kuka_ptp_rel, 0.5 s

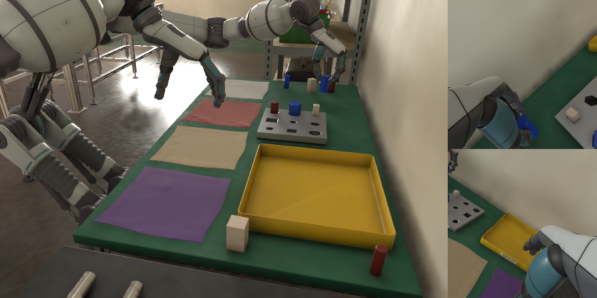R joints 101 76 -49 136 -111 87 -124, 584 -302 1036, 0 0 -100, 100 0 0, 119, tips 21 -13 152, 30 130 154, 6 130 155. L joints 101 42 -54 84 58 -76 21, 917 260 938, -3 0 -100, -98 21 3, 19, tips 22 -34 153, 29 -77 154, 6 -69 154. Torso joints 350. Base. Camera 840 -1034 1303, -20 86 -47, 97 23 0

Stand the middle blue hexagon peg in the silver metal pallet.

R: PTP_REL {A1 0.11, A2 -0.03, A3 0.07, A4 -0.02, A5 0.09, A6 0.09, A7 -0.03}
L: PTP_REL {A1 1.18, A2 -4.79, A3 -1.86, A4 1.35, A5 1.20, A6 -1.20, A7 -1.15}
L: GRIP(3.8)
SET_torso({t1 -0.9})
